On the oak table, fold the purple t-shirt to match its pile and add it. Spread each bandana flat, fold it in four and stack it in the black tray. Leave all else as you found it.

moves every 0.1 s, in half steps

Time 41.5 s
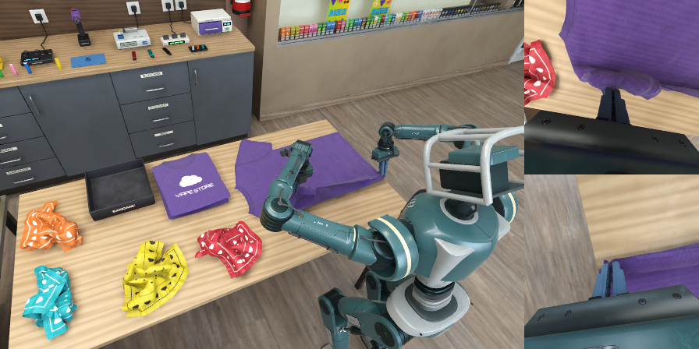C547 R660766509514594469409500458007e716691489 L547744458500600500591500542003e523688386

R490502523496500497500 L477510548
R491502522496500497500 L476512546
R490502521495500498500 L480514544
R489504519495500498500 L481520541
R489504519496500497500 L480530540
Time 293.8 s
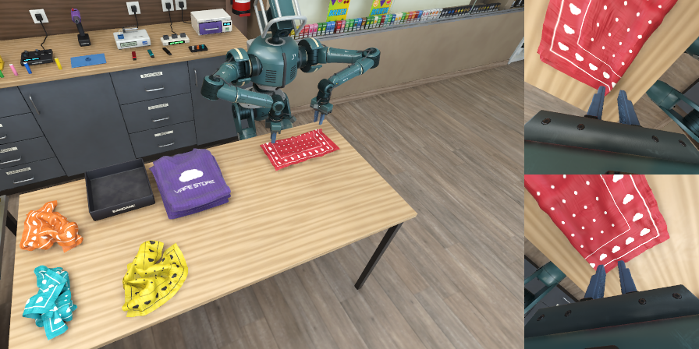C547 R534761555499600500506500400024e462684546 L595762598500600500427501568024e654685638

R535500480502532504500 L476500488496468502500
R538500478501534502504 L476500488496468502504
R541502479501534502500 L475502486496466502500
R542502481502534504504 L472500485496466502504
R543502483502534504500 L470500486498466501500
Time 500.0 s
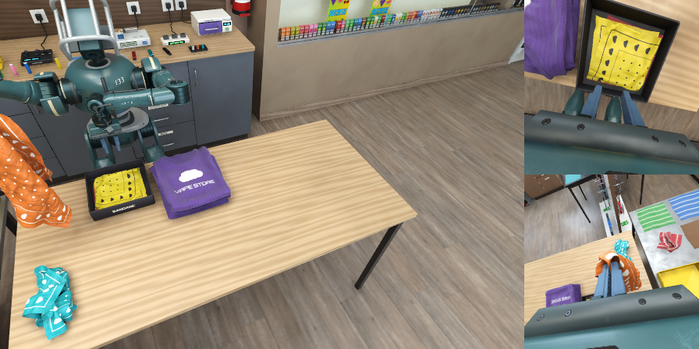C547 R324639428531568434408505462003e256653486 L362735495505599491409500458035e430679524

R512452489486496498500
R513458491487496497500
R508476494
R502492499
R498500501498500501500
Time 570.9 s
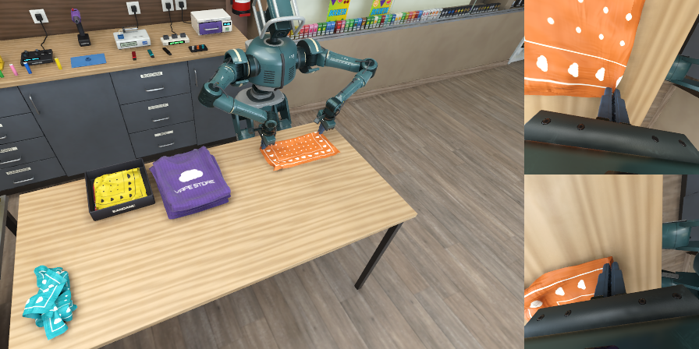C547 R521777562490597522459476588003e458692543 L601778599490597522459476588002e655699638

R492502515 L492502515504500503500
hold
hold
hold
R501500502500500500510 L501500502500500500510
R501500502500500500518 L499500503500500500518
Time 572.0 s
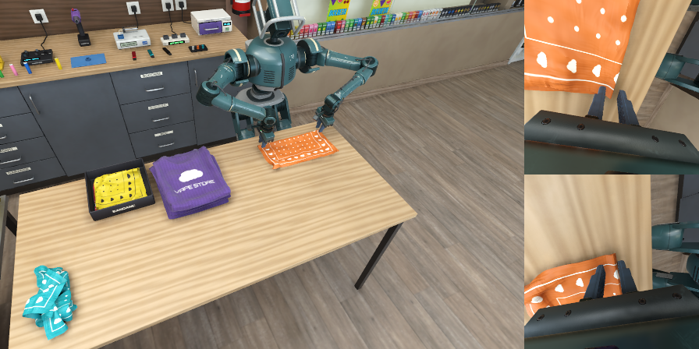C547 R520773564490597521457476587025e456690544 L599774602490597522457476587022e655697639

R502460499495492496500 L500458500493490495505
R506470495497482495500 L496470497495484496500
R510480488499474494505 L494480496497474495503
R520484478500470496500 L490484494496470493500
R529486469502468495503 L484486490496468493503
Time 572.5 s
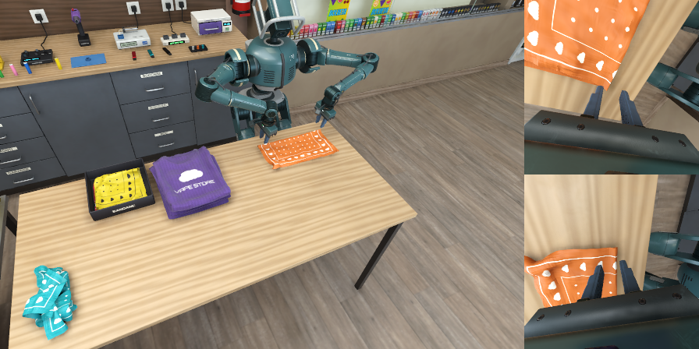C547 R522765561491598517440481578030e456686545 L598766601492599515440483578030e656693641

R540488459501466493500 L477486485495466494500e493484481
R546490454499466494500 L473488482495466494500
R544492459500472496500e543494491 L475492486497472495500
R536494466500478496503 L478494489498478496504
R532496470500482496500 L481496489496480497500
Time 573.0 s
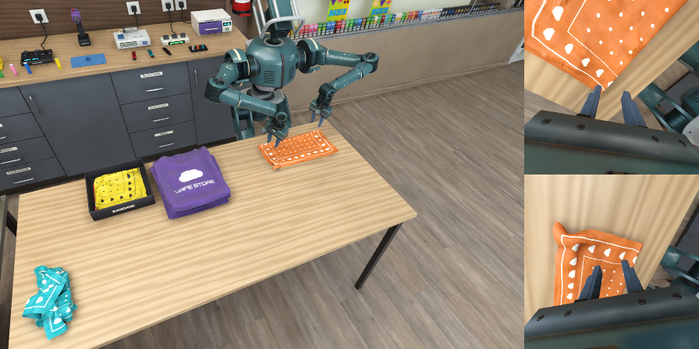C547 R533763551492598515420484558036e465686542 L592763597494599510420489559037e653690635

R531496473500482496500 L481496489496482497500
R531496473500482496500 L481496489498482496500
R530498475500482496503 L481498489498482496503
R531498477498482496500 L481498489496482497500
R531496477498482496500 L481498489496480497500
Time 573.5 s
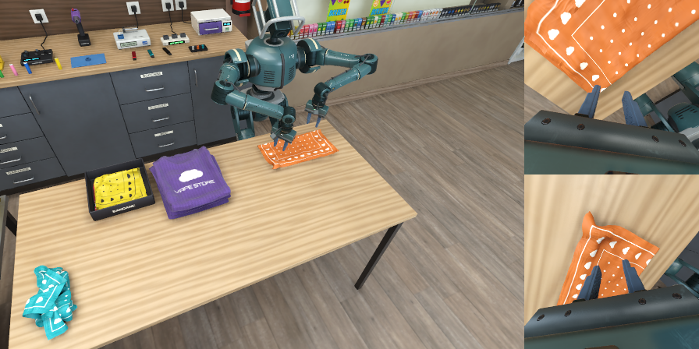C547 R542762544493599514411487543039e473687541 L587762594496600506411494544040e650689629

R529498483500480496500 L481500489498480496500
R526500489500480496504 L483500489496482497503
R525500492500482496500 L484500490497482499500
R525498492501482497500 L482500491497480499500
R524500494501482497500 L482502491497480499500
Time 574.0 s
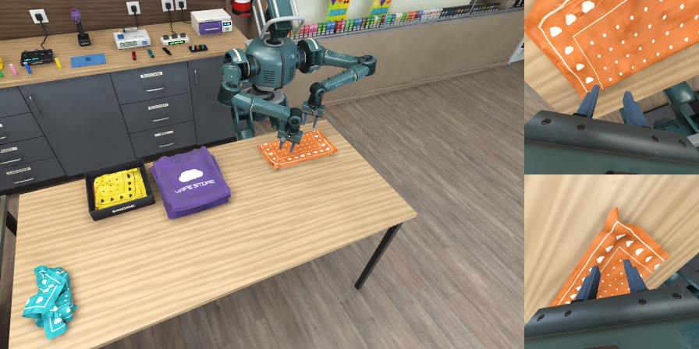C547 R549761540494599513404490526043e480688541 L582762591498600503404497527043e647689624

R521502498498482496504 L482502491497482499503e486492482
R521502501498480496500 L482502491496482500500
R523500502501480497504 L481502489495480498500
R531504504501474497500 L476504488495474498500
R539508507500468496503 L469506484495468498505
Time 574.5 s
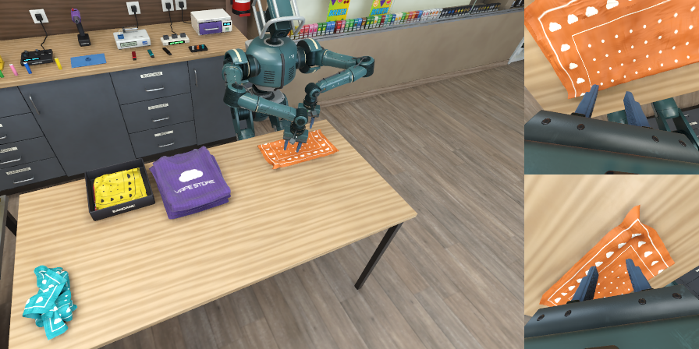C547 R556762541494599512400493506051e486690541 L576763588499600499400499507046e642688618

R545508508500466496500 L466508482493466499500
R546508510500468496504 L464508483493466499500
R544512511500470496500 L466510482496468500500
R542512512500470496500 L467512483496470500503
R539512514500472496500 L469512484495472498500
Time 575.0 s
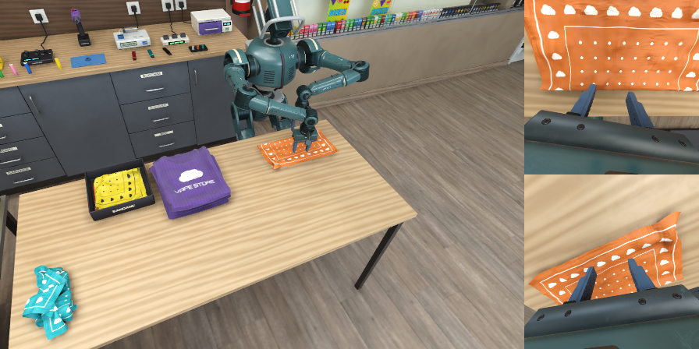C547 R568765544495599510403497476058e497693543 L567766583502600494403500476054e634690609

R537512515500474496505 L473512487495474498500
R536512513501476497500 L473512487496476500500
R531510511501480497500 L477510490496480500500e474502480
R517508507 L487506493
R506502504499496498500 L496502497498496501503
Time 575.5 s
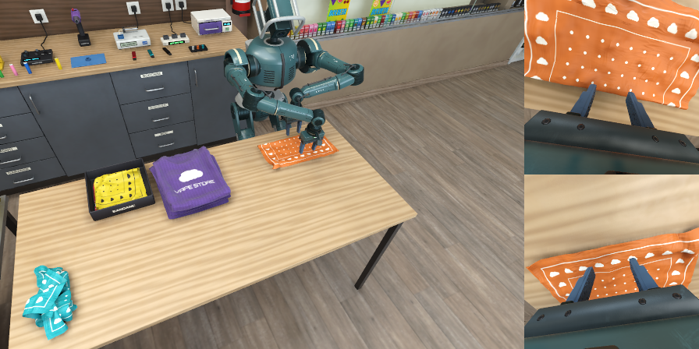C547 R576767547495599510409500458063e505696545 L561768580505599490409500458054e627691603

L500500500500500500500
hold
L500500500500500500500
L500500500
hold
hold
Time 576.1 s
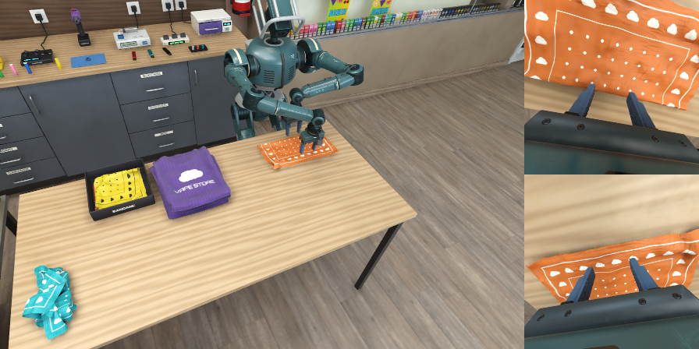C547 R576767547496599509410500457063e505696545 L561768580504599490410500457057e627691603

R496512505 L499510498
R491522509 L499522498
R491530509 L499530498
R493534508 L498532496
R495536507 L499534498
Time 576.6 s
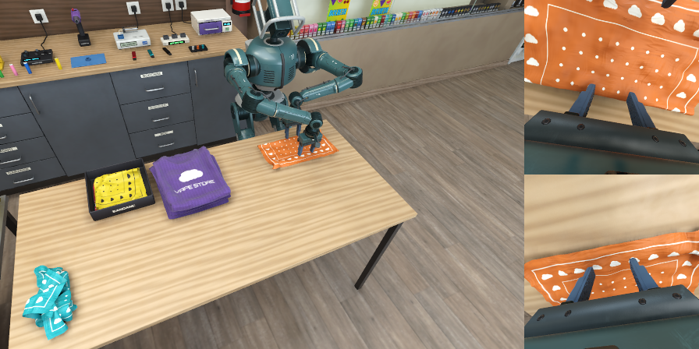C547 R575773549496599509410500457063e504698545 L561774580505599491409500458057e626695602

R497536504 L499534498
R498532501 L500530500
R498526501 L500524500
R500516500 L500514500
hold
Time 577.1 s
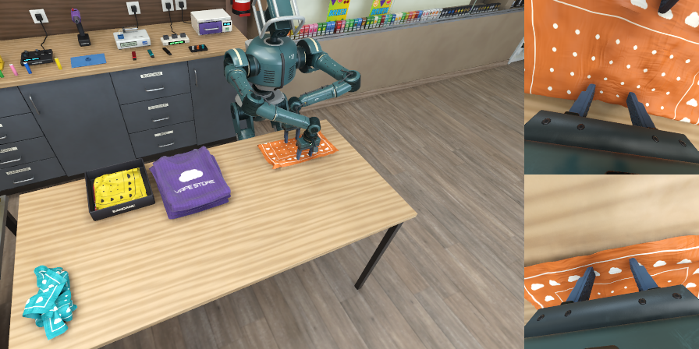C547 R574780549496599509410501457062e504702545 L560780579505599490409500458057e626699601

hold
hold
R500508500501500502496 L503506501502500499497
hold
L502506499500500500500
hold
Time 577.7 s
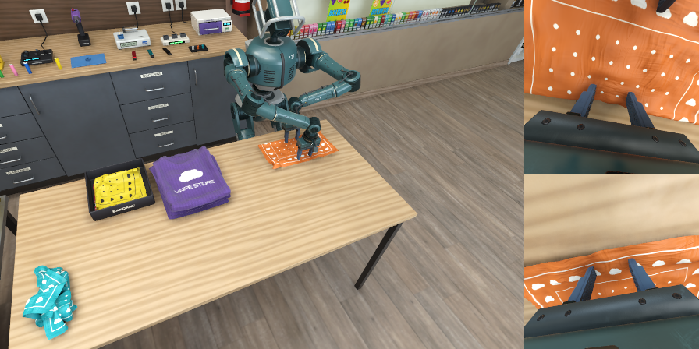C547 R575780550496599510410501457059e505702545 L560781579504599490409500458054e626699601

R497508499501500502496 L501506502500500500496
hold
R497508499499502503496 L500506500500500500496
hold
R497508499501500502496 L500506500500500500496
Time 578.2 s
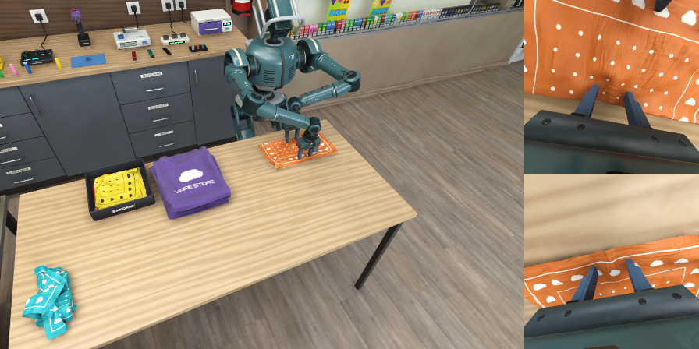C547 R575780550496599509409500458048e505702545 L561781579505599490409500458043e625699601

hold
hold
R497508499498500501496 L500506500501500502496
hold
R497508499501500502500
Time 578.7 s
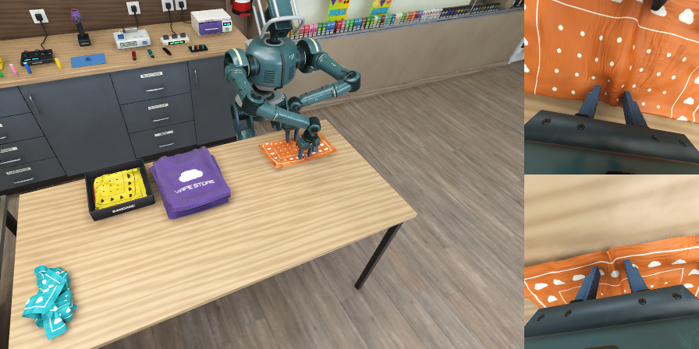C547 R575780550496600509410501457044e504702545 L560781579505599490409500458040e625699601

hold
R497508499501500502496 L502506499500500500496
hold
hold
hold
R497508499501500502496 L500506500500500500496
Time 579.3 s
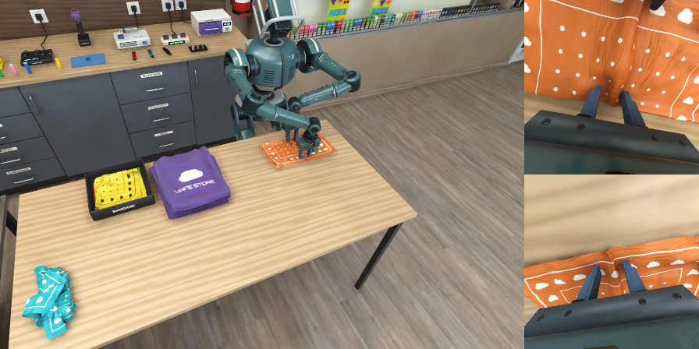C547 R575780550496599509410501457037e505702545 L560781579505599490409500458033e625699601

hold
hold
hold
R497508499499500503496 L502506499501500502496
hold
hold
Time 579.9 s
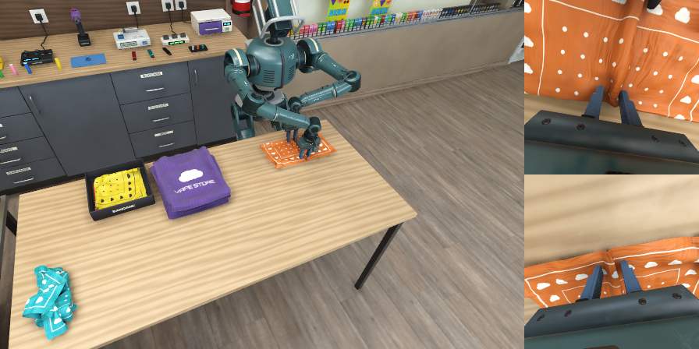C547 R575780550496599509410500457033e505702545 L560781579504599490409500458029e626699601

hold
R497508499500500500496 L503506501500500500496
hold
hold
hold
R497508499501500502496 L500506500502500499496
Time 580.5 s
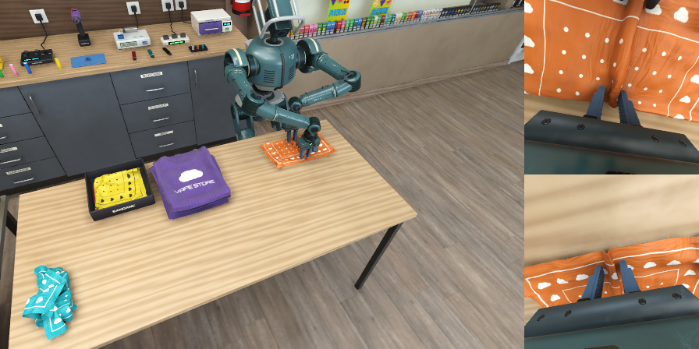C547 R575780549496600509410501457029e504702545 L561781579504599490409499458025e626699602

hold
L500506500500500500500
hold
R500508500501502502496 L500506500500500500496
hold
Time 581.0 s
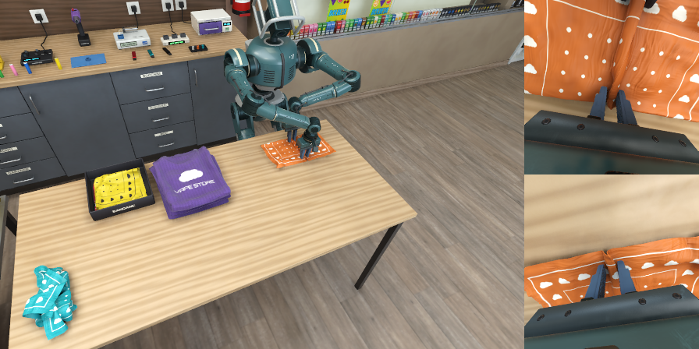C547 R575780549496599509410500457022e505702545 L560781579505599490409500458018e626699601

hold
hold
R497508499500500500496 L502506499500500500496
hold
hold
hold
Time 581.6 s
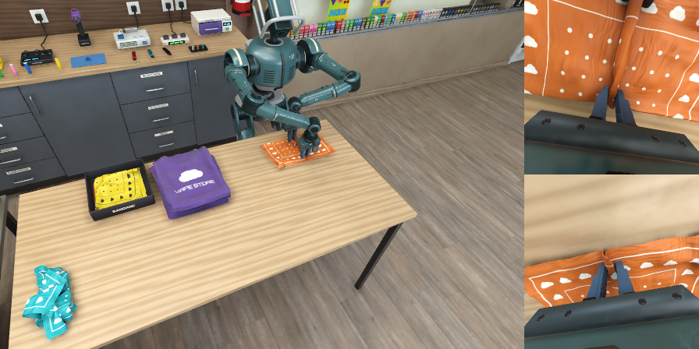C547 R575780549496600509409500458018e505702545 L560781579505599490409500458015e625699601

R497508499501500502496 L503506501500500500495
hold
hold
hold
R500508500501500502496 L503506501500498500496
hold
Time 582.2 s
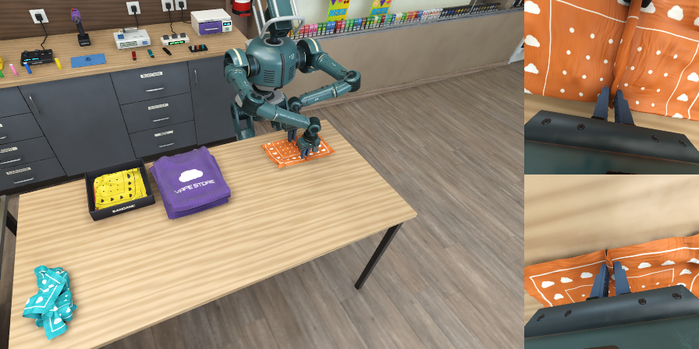C547 R574780549496599509409500458011e505702545 L560781579504599490409500458012e626699601

L503506501502500499500
hold
hold
R498510501500500500497 L503506501500500500490
Le499498498
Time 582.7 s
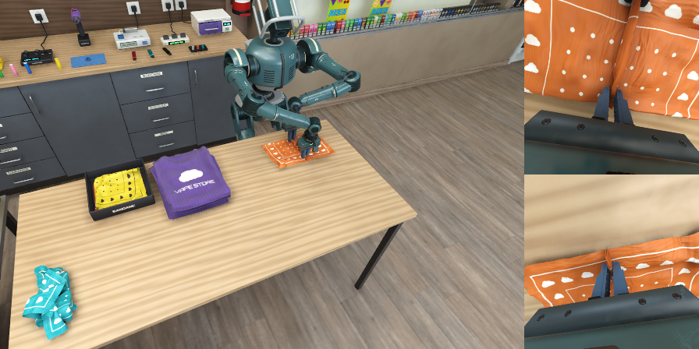C547 R574780549496600509409500458007e505702545 L560781579504599490409500458010e626699601

L503506501502500499497
R498508501503500501497 L503506501502500499495
L503506501500500500495
hold
R500508500500500500500
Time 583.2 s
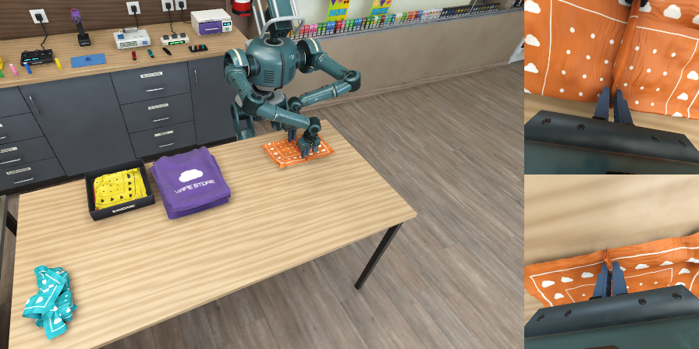C547 R574780549496599509409500458005e505702545 L560781579504599490409500458010e625699601

hold
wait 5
R500494500 L501492502
R500480500 L501478502
R500466500 L501466502
R500460500 L501462502
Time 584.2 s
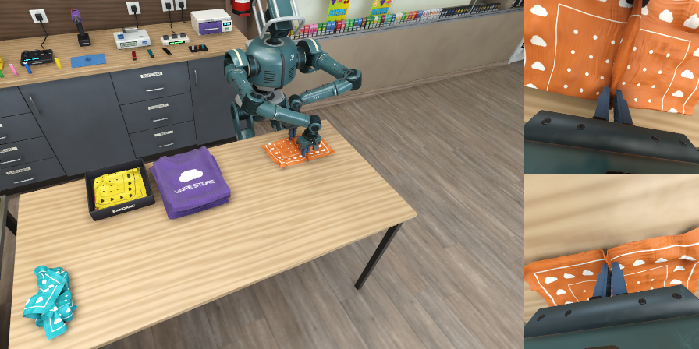C547 R574776549496599509409500458005e504700545 L561776580504599490409500458009e626696602

R502458499e498470501 L500458500e505488504
R501456497 L501458502e503468505
R500454500 L499456503
R500452500 L499452503
R500448500 L501450502502500499500
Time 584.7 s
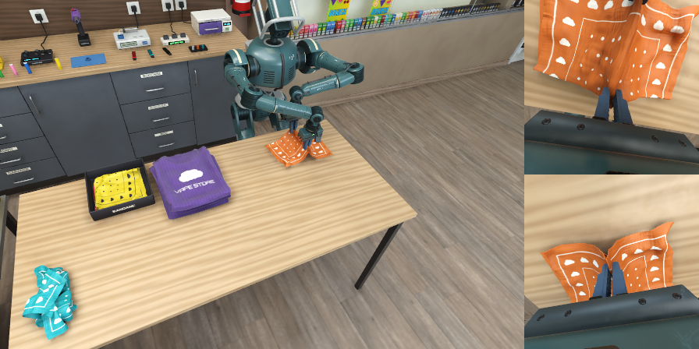C547 R574764549496599509409500458005e503693544 L560764580504599490409500458009e627688604

R503446501 L500448500
R503446501 L500446500
R503444501 L501444502
R500442500 L503442501
R500440500 L503442501
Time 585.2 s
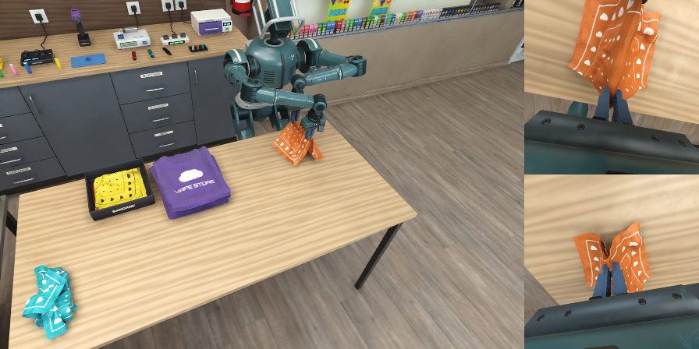C547 R575748549496599509409500458005e502685545 L561749580504599490409500458009e628681606

R503440501 L503442501e502464513
R505440502 L504442503
R505442502 L504442503
R506442504 L506442504
R512438505 L512440505
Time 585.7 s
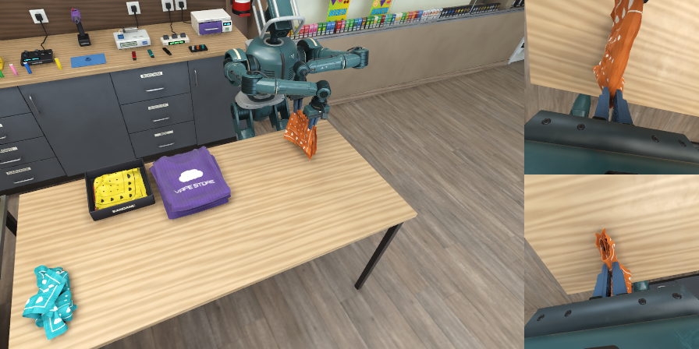C547 R576732550496599509409500458005e503677547 L562732580504599490409500458009e630672610

R518436509 L519438511
R524442512 L526444511
R530452514 L530454514
R532468515 L532470515
R534484514 L535484516
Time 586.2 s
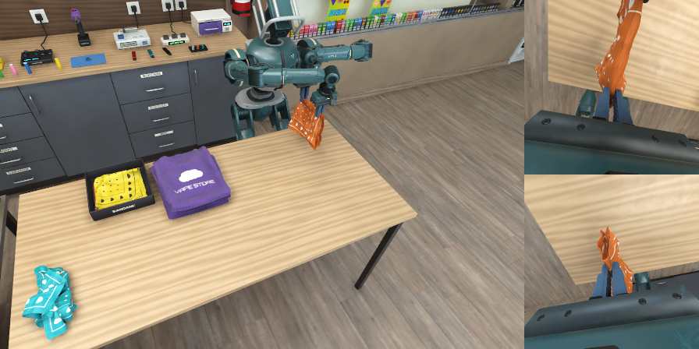C547 R583718553495599510409500458005e510671552 L569719584504599491409500458009e635668618

R537492515 L535492516
R538496517 L538496517
R539498518 L539498518
R541498519 L541498519e527502540
R541498519 L541500519
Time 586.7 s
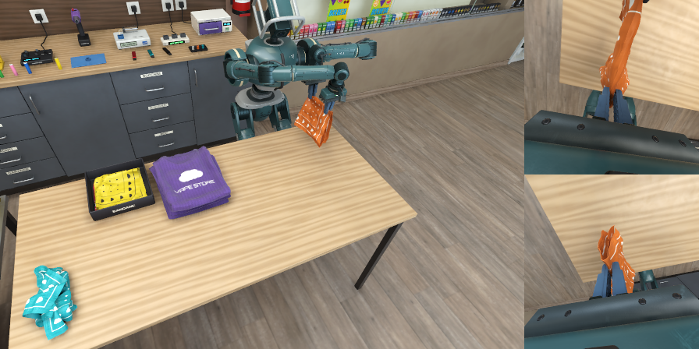C547 R593716558495599510409500458005e521672559 L579717589504599491409500458009e643669627

R541498519 L539500518499498498500
R539500518 L539500518
R535500516 L535498516
R521500510 L521500510
L506500504
